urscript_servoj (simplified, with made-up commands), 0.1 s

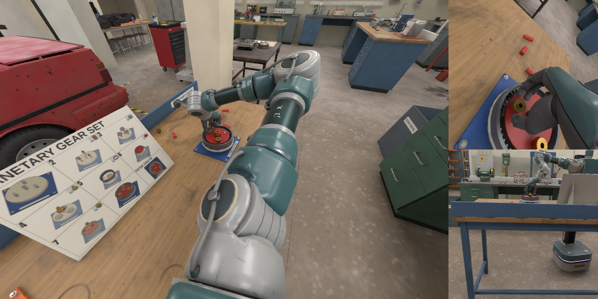R joints 50 114 -74 107 60 -72 107, 260 -645 928, 0 0 -100, -16 -99 0, 32, tips 15 23 125, 24 70 125, 6 71 125, -10 40 66, -21 39 59. Torso joints 671. Base. Head -78 46. Camera 67 -85 1393, 14 -68 -72, -98 -21 0
servoj([0.8779, 1.9902, -1.2865, 1.8756, 1.0437, -1.2649, 1.8723])
rq_move(169)
set_thumb([0.015, 0.023, 0.125])
set_index([0.024, 0.070, 0.125])
set_middle([0.006, 0.071, 0.125])
set_ring([-0.010, 0.040, 0.066])
set_little([-0.021, 0.039, 0.059])
set_torso([0.671])
set_base([0.000, 0.000, 0.0000])
set_head([-1.3639, 0.7978])

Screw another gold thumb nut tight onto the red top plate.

servoj([0.8778, 2.0818, -1.3582, 1.9155, 0.9970, -0.9733, 1.6188])
rq_move(180)
set_thumb([0.015, 0.026, 0.125])
set_index([0.023, 0.067, 0.125])
set_middle([0.006, 0.069, 0.125])
set_little([-0.022, 0.039, 0.059])
set_base([0.000, 0.000, 0.0002])
set_head([-1.3626, 0.7979])
